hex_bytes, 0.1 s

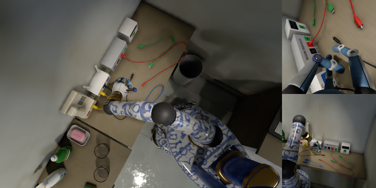R -95 1289 230, 25 68 69, -24 73 -64, 29, tips 0 29 102, 17 10 147, -16 10 147. Base. Camera 1360, -1 99 11, 100 1 0

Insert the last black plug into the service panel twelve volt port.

803800815800800800CC9800800800800800800800800800800800800
